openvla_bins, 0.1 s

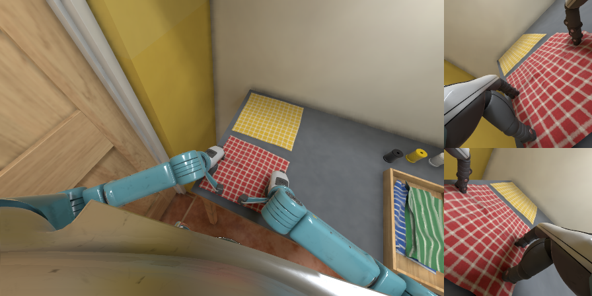R 158 142 582, 0 51 86, 44 -77 46, 65, tips 15 9 127, 20 84 129, 4 93 126. L -21 70 630, 1 51 86, -43 78 -46, 83, tips 15 2 124, 21 -94 127, 4 -96 125. Base. Camera 1366, 0 -53 -85

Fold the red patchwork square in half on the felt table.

128 128 128 128 129 127 65 128 129 127 128 126 127 128 127 128 128 128 128 128 128 128 180 129 115 128 128 134 130 128 132 128 128 128 128
